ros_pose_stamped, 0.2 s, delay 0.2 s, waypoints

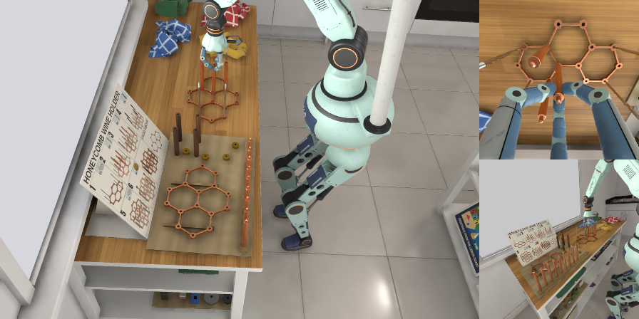R 398 -211 144, 0 0 -100, 62 78 0, 10, tips 0 -13 146, 10 6 146, -12 7 145. Base. Camera 570 1184 1189, -14 -65 -75, -99 15 6
pose: {position: {x: 0.3975, y: -0.2113, z: 0.1442}, orientation: {x: 0.329, y: 0.944, z: 0.001, w: 0.002}}
gripper: {position: 0.0101}
thumb: {thumb_x: 0.0000, thumb_y: -0.0132, thumb_z: 0.1455}
index: {index_x: 0.0105, index_y: 0.0060, index_z: 0.1459}
middle: {middle_x: -0.0121, middle_y: 0.0067, middle_z: 0.1453}
base: {forward: 0.0000, left: 0.0000, turn_left: 0.000}

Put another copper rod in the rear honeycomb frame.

pose: {position: {x: 0.3968, y: -0.2104, z: 0.1391}, orientation: {x: 0.329, y: 0.944, z: 0.001, w: 0.002}}
gripper: {position: 0.0000}
thumb: {thumb_x: 0.0000, thumb_y: -0.0064, thumb_z: 0.1418}
index: {index_x: 0.0021, index_y: 0.0006, index_z: 0.1415}
middle: {middle_x: -0.0026, middle_y: 0.0015, middle_z: 0.1404}
base: {forward: 0.0001, left: -0.0001, turn_left: 0.000}
